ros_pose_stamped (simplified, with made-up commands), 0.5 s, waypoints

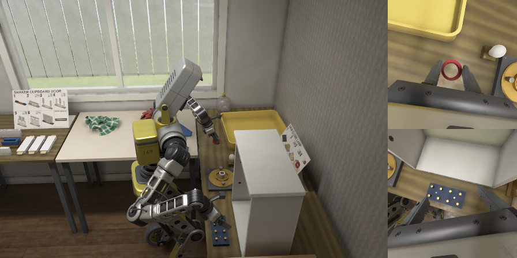R 187 -437 162, 55 15 -82, 26 -97 0, 110. L 378 210 101, 45 -9 -89, -18 -98 1, 45. Base. Camera -136 -1310 1231, 20 81 -55, 97 -24 -1
right_pose: {position: {x: 0.1874, y: -0.4369, z: 0.1617}, orientation: {x: -0.946, y: -0.124, z: -0.298, w: 0.039}}
right_gripper: {position: 0.1100}
left_pose: {position: {x: 0.3779, y: 0.2099, z: 0.1014}, orientation: {x: 0.968, y: -0.088, z: 0.235, w: 0.026}}
left_gripper: {position: 0.0448}
base: {forward: 0.0000, left: 0.0000, turn_left: 0.000}

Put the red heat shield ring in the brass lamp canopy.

right_pose: {position: {x: 0.1876, y: -0.4366, z: 0.1616}, orientation: {x: -0.946, y: -0.124, z: -0.298, w: 0.039}}
left_pose: {position: {x: 0.3418, y: 0.0160, z: 0.1082}, orientation: {x: 0.915, y: -0.290, z: 0.263, w: 0.097}}
left_gripper: {position: 0.0431}
base: {forward: 0.0001, left: -0.0001, turn_left: 0.000}
